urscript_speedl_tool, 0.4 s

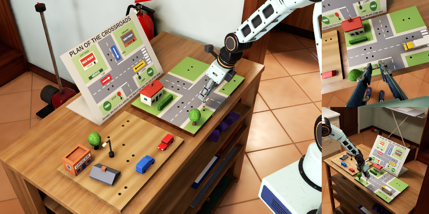R 153 877 1076, -30 93 23, 59 -1 81, 25. Camera 985, -1 66 75, 100 2 0

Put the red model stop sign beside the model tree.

speedl(in_tool([-0.014, 0.004, 0.030, 0.00, 0.00, 0.00]), a=5)
rq_move(254)
